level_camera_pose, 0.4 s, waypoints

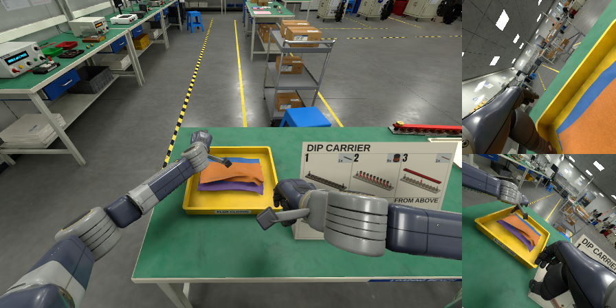R 122 431 256, -4 100 8, -9 -9 99, 31, tips 15 24 124, 21 70 125, 4 70 125, -13 70 122, -27 73 109. L -113 553 619, -21 86 46, -20 43 -88, 96, tips 15 12 123, 21 -105 124, 4 -106 125, -12 -107 122, -28 -103 103. Base. Head 0 43. Camera 613, 0 68 73, 100 0 0
R530608314496600508491491599031t500500500i500500500m500500500r500500500l500500500 L472638405479586546480543412096t500500500i500500500m500500500r500500500l500500500 B500500500 E500500

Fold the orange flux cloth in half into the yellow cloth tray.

L472641404t501499500l500498500 E501500
